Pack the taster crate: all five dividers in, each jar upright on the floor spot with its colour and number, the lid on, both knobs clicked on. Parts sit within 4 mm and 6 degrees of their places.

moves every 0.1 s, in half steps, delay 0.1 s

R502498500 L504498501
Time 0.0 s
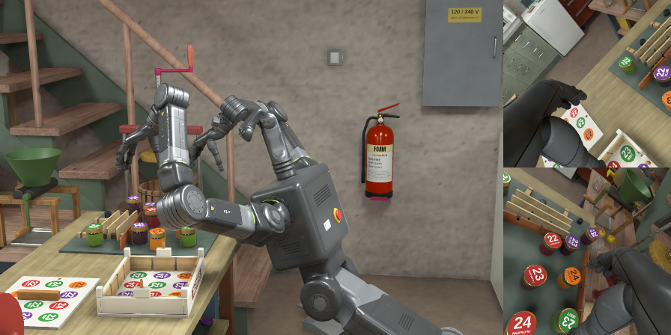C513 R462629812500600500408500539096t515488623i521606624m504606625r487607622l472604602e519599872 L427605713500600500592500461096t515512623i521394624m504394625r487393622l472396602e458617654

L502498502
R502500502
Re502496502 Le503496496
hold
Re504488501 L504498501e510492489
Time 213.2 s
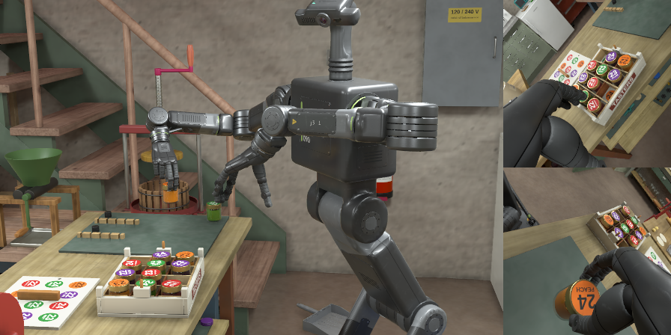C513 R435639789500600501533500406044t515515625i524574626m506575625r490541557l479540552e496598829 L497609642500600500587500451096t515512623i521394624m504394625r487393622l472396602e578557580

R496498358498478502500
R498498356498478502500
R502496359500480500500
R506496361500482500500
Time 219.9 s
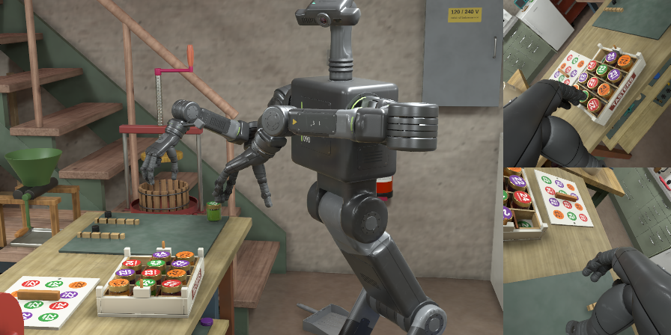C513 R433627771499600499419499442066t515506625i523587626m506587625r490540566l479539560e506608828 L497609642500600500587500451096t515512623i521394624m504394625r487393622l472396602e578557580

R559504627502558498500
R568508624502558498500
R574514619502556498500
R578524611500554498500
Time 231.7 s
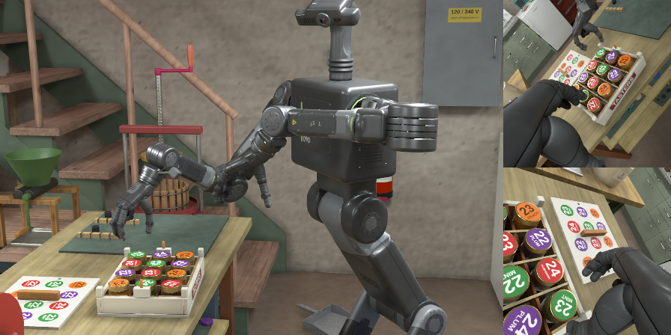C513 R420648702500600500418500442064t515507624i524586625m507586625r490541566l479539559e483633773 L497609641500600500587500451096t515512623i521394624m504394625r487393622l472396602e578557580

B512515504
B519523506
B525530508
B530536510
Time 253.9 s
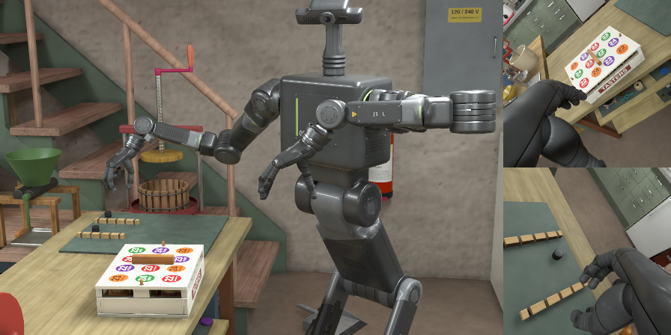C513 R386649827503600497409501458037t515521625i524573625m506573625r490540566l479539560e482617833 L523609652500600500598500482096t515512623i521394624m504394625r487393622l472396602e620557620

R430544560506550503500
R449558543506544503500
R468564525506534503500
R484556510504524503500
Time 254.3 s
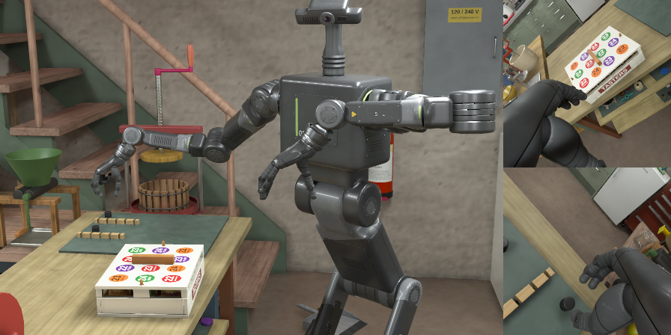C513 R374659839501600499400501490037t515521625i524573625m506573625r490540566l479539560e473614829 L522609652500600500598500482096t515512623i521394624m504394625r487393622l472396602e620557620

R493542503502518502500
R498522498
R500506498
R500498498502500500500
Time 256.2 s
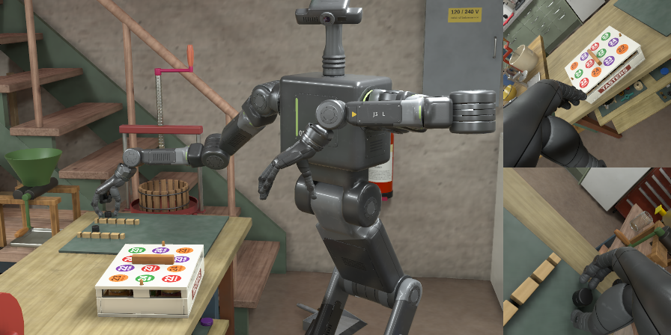C513 R373676840500600500400500501037t515521625i524573625m506573625r490540566l479539560e472619823 L522609652500600500598500482096t515512623i521394624m504394625r487393622l472396602e620557620

Rt500506500
Rt500505500i500495500m500496500
Rt500505500i500495500m500496500
Rt500505500i500495500m500496500
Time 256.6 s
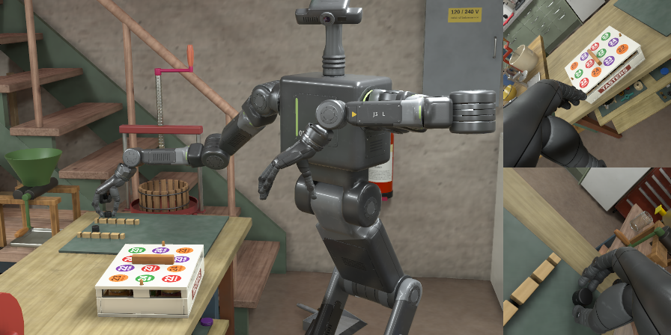C513 R373676840500600500400500501025t515527625i524567625m506568625r490540566l479539560e472619823 L522609652500600500598500482096t515512623i521394624m504394625r487393622l472396602e620557620

Rt500505500i500495500m500496500
Rt500505500i500495500m500496500
Rt500500499i499500500m500496501
Rt501505498i499498499m500500499
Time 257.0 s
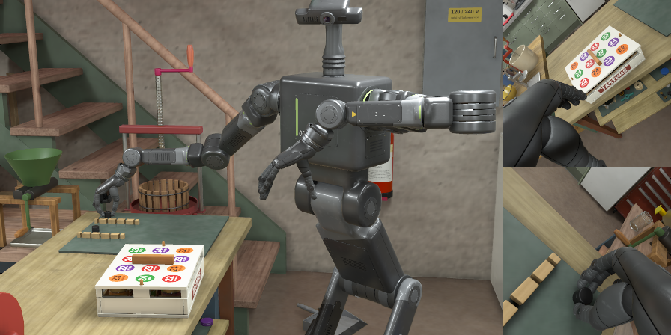C513 R373675840500600500400500501019t515530625i524563626m506564625r490540566l479539560e472619823 L523609652500600500598500482096t515512623i521394624m504394625r487393622l472396602e620557620

Rt501510497i499496498m500498498r500500498l500500498
Rt501513497i499494498m500497498r500500497
R500494498t501509498i499495499m500497499l501500497
R500478498r500500497
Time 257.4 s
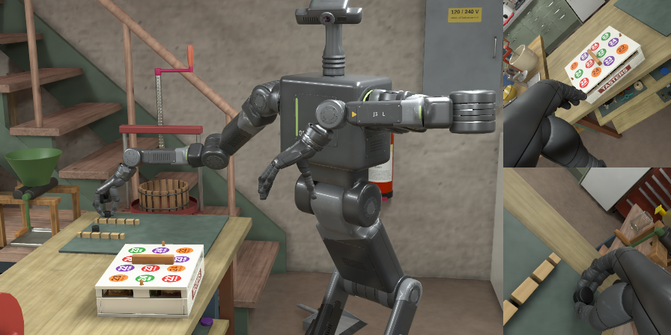C513 R373675840500600500400500501017t515532624i524563625m506565625r490540564l479539558e472619823 L522609652500600500598500482096t515512623i521394624m504394625r487393622l472396602e620557620

R501456496m500496499r500500497l501501497
R504430490500496500500
R508412477500492500500t500508498r500500497l500500498
R516402450500488500500i499494498l500500498
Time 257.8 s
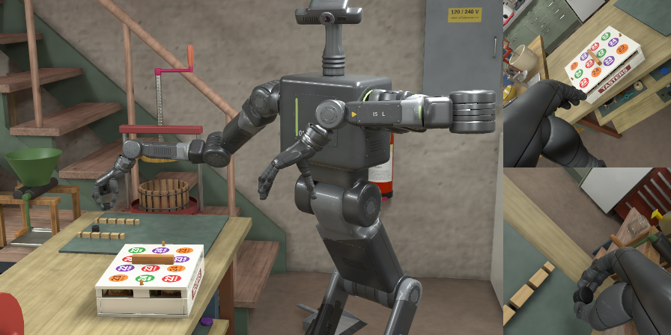C513 R373665839500600500400500499017t515532624i524563626m506565625r490540561l479540555e473617826 L522609652500600500598500482096t515512623i521394624m504394625r487393622l472396602e620557620

R525406421500484500500t500510497i499493498m500495498r500501497l500500498
R533426394500484500500t501511497l500501498
R538448376500482498500r500501498l500501498
R539472366498482498500r500501498
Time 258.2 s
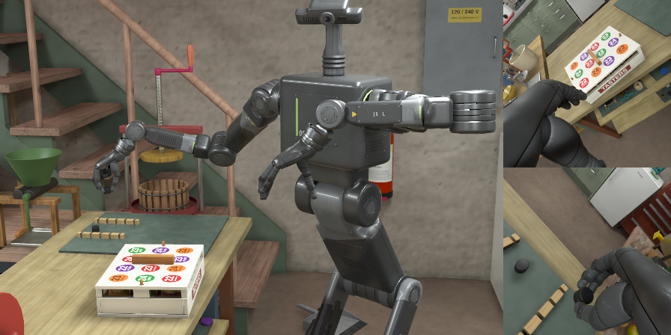C513 R378649822499600501401499489017t515532624i524563625m506564625r490541558l479540553e477618829 L523609652500600500598500482096t515512623i521394624m504394625r487393622l472396602e620557620

R540486362498482498500l500501499
R542496363498480500500
R541498365498480500500r499502499
R542500363498480500500
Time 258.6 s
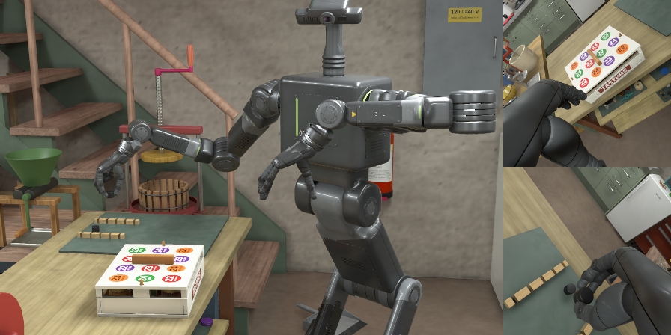C513 R386646795500600501403500475017t515532624i524563625m506564625r490542556l478541551e479622826 L522609652500600500598500482096t515512623i521394624m504394625r487393622l472396602e620557620

R540498362500480500500
R542498363500478500500
R541498367498478498500
R541498365498480498500
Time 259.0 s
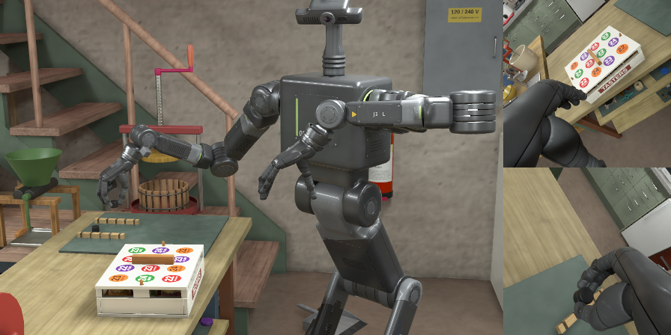C513 R395646767500600501408500462017t515532624i524563625m506564625r490543556l478542551e476625820 L523609652500600500598500482096t515512623i521394624m504394625r487393622l472396602e620557620

R541498365500480500500
R541498365500478500500
R541500367498478500500
R539500366498480500500
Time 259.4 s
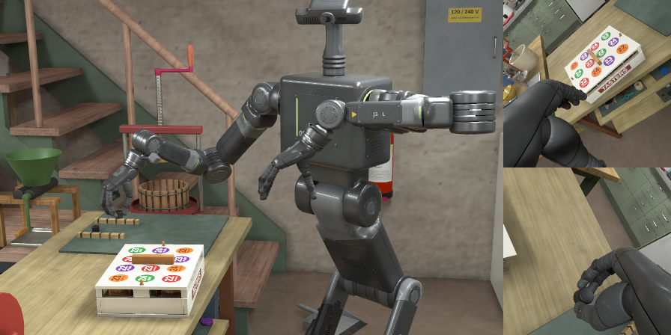C513 R403646739500600501414501448017t515532624i524563625m506564625r490543556l478542551e470627809 L522609652500600500598500482096t515512623i521394624m504394625r487393622l472396602e620557620

R541500367498480500500
R541498367498480500500
R541498367500480500500
R541498367500480500500
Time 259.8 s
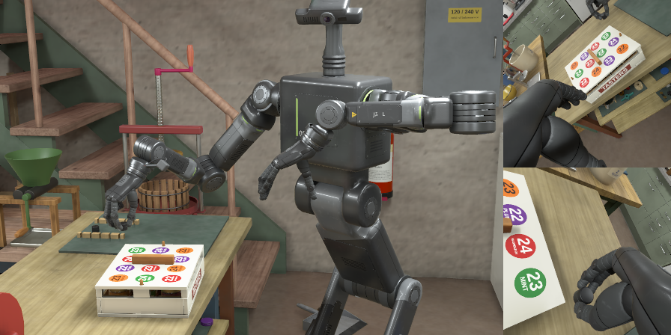C513 R411646712500600501423501437017t515532624i524563625m506564625r490543556l478542551e465630792 L522609652500600500598500482096t515512623i521394624m504394625r487393622l472396602e620557620

R541498369498480500500
R543498369498480500500
R543498369498482502500
R541498369500482502500
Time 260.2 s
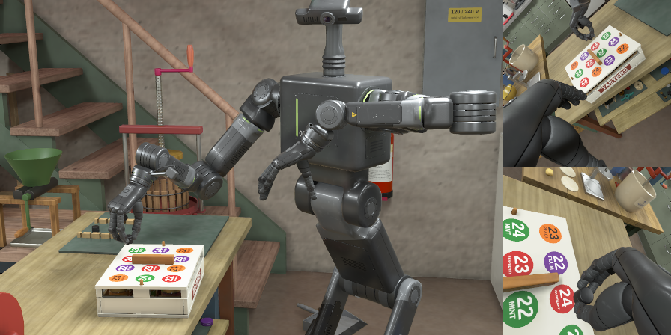C513 R420646684501600501432501426017t515532624i524563625m506564625r490543556l478542551e463630771 L522609652500600500598500482096t515512623i521394624m504394625r487393622l472396602e620557620

R541498371500482500500
R540498373498484500500
R539502383498486500500e503460415
R532508400498488500500e501460431
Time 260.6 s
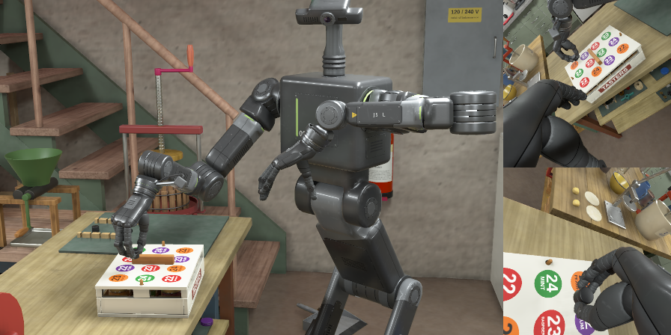C513 R428647657500600501442501419017t515532624i524563625m506564625r490543556l478542551e464625749 L523609651500600500598500482096t515512623i521394624m504394625r487393622l472396602e620557620

R524514423498490502500
R516522448498494500500
R508524473498496500500
R503518492
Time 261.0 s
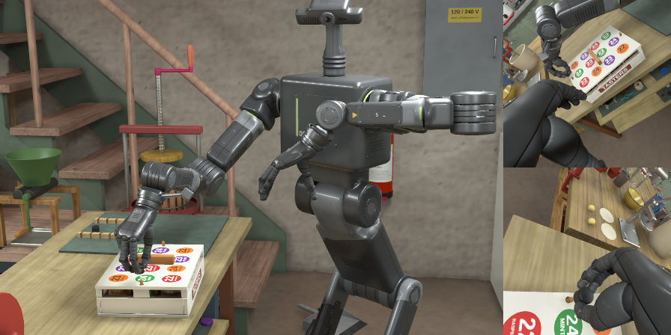C513 R433650642500600501447501415017t515532624i524563625m506564625r490543556l478542551e466619737 L523609651500600500598500482096t515512623i521394624m504394625r487393622l472396602e620557620

hold
hold
hold
R500498502
hold
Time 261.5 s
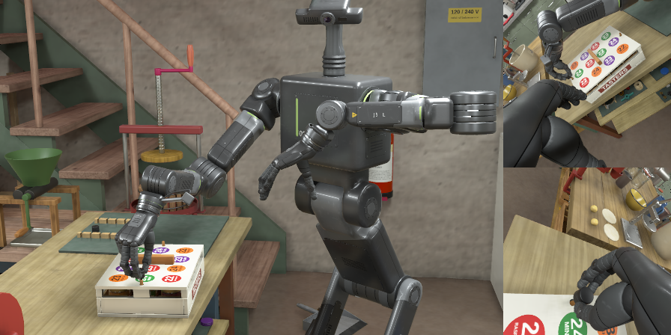C513 R433652641500600501448501415017t515532624i524563625m506564625r490543556l478542551e467619736 L523609651500600500598500482096t515512623i521394624m504394625r487393622l472396602e620557620

R501500504
R503504507
R503510509498500500500
R501512506
R499514504
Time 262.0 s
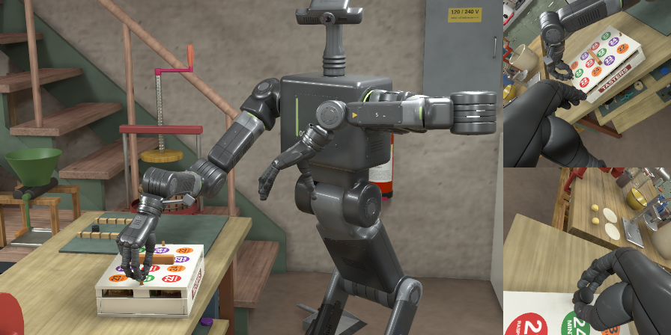C513 R434654642500600500448500415017t515532624i524563625m506564625r490543556l478542551e467620737 L523609651500600500598500482096t515512623i521394624m504394625r487393622l472396602e620557620

R500512502
R500512502
Rt500509498i500495499
Rt500510497
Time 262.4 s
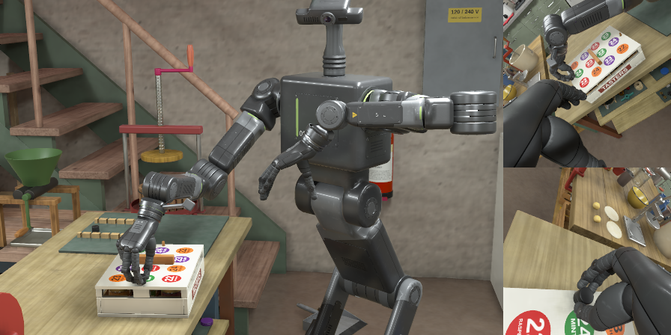C513 R433657642500600500447500415017t515531624i524562625m506564625r490543556l478542551e468621737 L523609652500600500598500482096t515512623i521394624m504394625r487393622l472396602e620557620

Rt501511497
hold
Rt501509498i499497499m500497499
Rt500503500i500499500m500499500
R500496502t500499500i500501500m500501500
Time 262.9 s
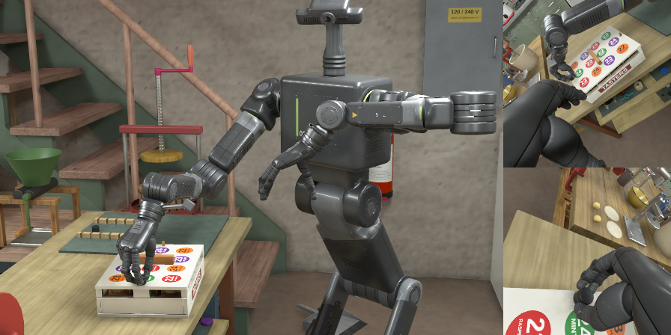C513 R433656642500600500448500415017t514531625i524562625m506564625r490543556l478542551e468621737 L523609652500600500598500482096t515512623i521394624m504394625r487393622l472396602e620557620

R500494502t500499500i500502500
R500492502t500499500i500502500m500502500
R500486502t500498500i500503500m500503500
R498480500t500494499i500507500m500506500r500499501l500499501
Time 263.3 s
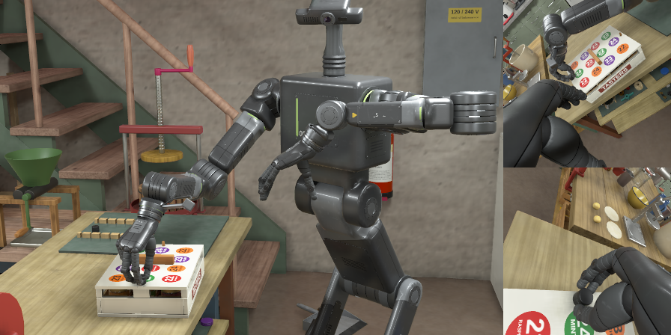C513 R433656642500600500448500415021t514528625i524563626m506565625r490543556l478542551e468621737 L523610651500600500598500482096t515512623i521394624m504394625r487393622l472396602e620557620

R491476491t501491499i500509500m500508500r500499502l500500503
R487476482t501493500r500498506l500499503
R483484477m500503501r500499504l501497504
R483498477t500499500r500498506l501498505
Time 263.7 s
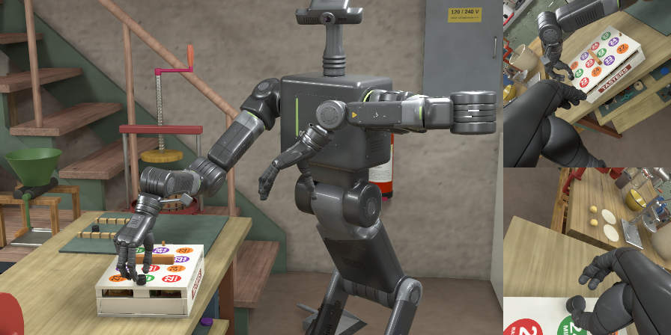C513 R432652640500600500447500415036t515521624i524572626m506573625r490542558l478541553e467618734 L523609652500600500598500482096t515512623i521394624m504394625r487393622l472396602e620557620

R488512486i499500500r500499505l500500503
R495520495500500502500l500501503
R499526504t500502500l501500502
R499532506r500500501l501500501
